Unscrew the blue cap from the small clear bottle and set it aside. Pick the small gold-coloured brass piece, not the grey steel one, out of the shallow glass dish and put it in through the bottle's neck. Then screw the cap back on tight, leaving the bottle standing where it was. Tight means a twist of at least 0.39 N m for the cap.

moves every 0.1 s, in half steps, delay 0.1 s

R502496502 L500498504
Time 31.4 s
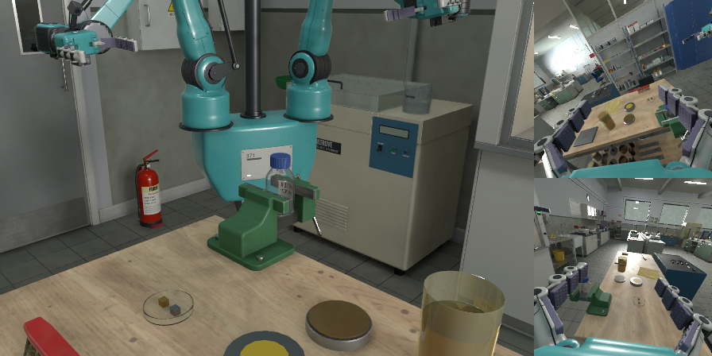C520 R415522512576507436435512425116e434459602 L580500529433507426429523567116e547457638

R510502501504500504500 L494506501
R526510501507500509500 L484520498502502500500
R551520497514500518500 L469540493506504499500
R575530493521500526500 L453560487508506499500
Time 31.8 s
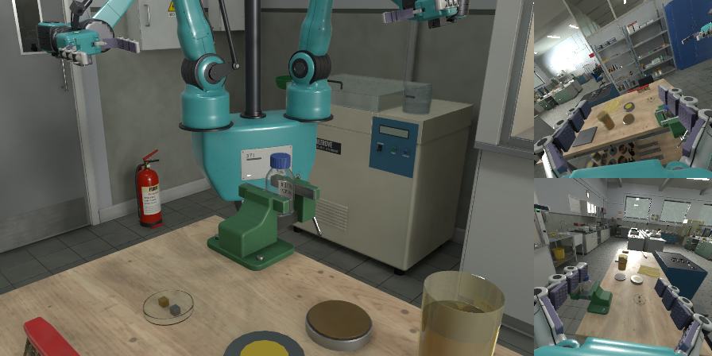C520 R418524512576512436435512425116e437458603 L577503528432508427430522568116e547457637

R593538491529500533500 L441576484510508497500
R599542492531502535460 L438582482510508497479
R601544492532502537460 L433586483512510497500
R599544492532502537460 L433586483512510497500
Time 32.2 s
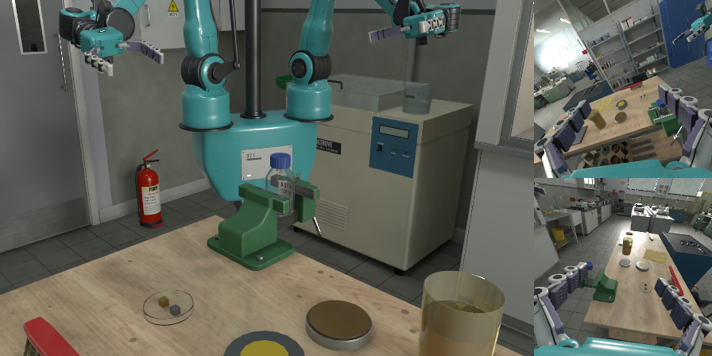C520 R432530510572533439433512427111e447456610 L569514525429512430433520571115e549458635

R599544492532502537461 L431586483512508497500
R599544492530502537500 L434586481513508495500
R599542494530500537500 L431584483513508495500
R599542494530500537500 L431584483513508495500
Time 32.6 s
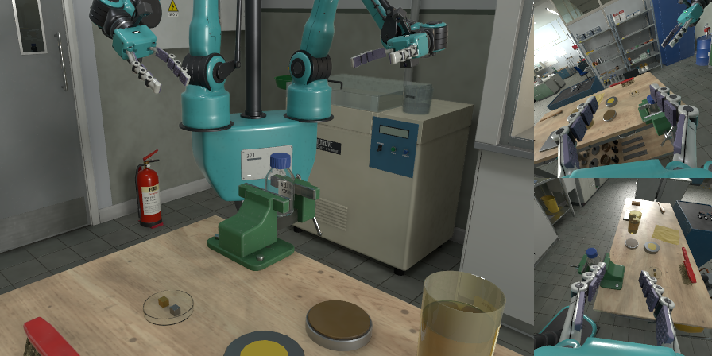C520 R450538508561560448430510429064e457457624 L557530522426518435437515576095e552460627

R597542492530500537500 L431584483512510497500
R600542490531502535500 L432586481512510497500
R600542490531502535500 L434586481512510497500
R600540490531502535500 L434586481511508495500
